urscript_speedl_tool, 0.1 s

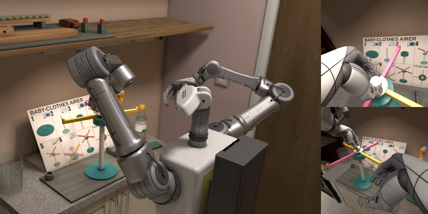R 96 557 1498, -30 81 -50, -86 0 51, 34, tips 15 26 134, 25 76 135, 7 76 136, -11 43 71. L -205 593 1475, 6 92 38, 99 0 -16, 21, tips 16 -33 134, 25 -69 135, 7 -72 134, -11 -44 68. Base. Camera 922, 3 36 93, 100 -8 0

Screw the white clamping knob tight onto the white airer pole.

speedl(in_tool([0.000, 0.000, 0.000, 0.00, 0.00, 0.00]), a=5) # right
rq_move(171) # right
set_thumb([0.000, 0.000, 0.000]) # right
set_index([0.000, 0.000, 0.000]) # right
set_middle([0.000, 0.000, 0.000]) # right
set_ring([0.000, 0.000, 0.000]) # right
speedl(in_tool([0.003, 0.002, 0.003, -0.77, 0.06, 1.93]), a=5) # left
rq_move(241) # left
set_thumb([0.000, 0.000, 0.000]) # left
set_index([0.000, 0.000, 0.000]) # left
set_middle([0.000, 0.015, -0.007]) # left
set_ring([0.000, 0.000, 0.000]) # left
set_base([0.000, 0.000, 0.00])
